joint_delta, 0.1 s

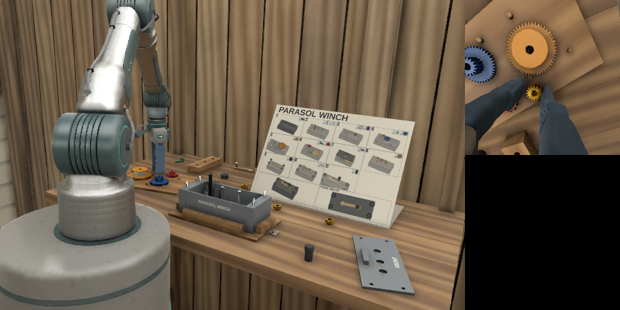R joints -42 43 94 0 42 67, 467 400 24, 0 0 -100, 42 91 0, 33. Torso joints 169. Base. Camera -350 -740 465, 70 67 -27, 70 -72 4

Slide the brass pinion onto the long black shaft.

R500502501500495500500 B500500500
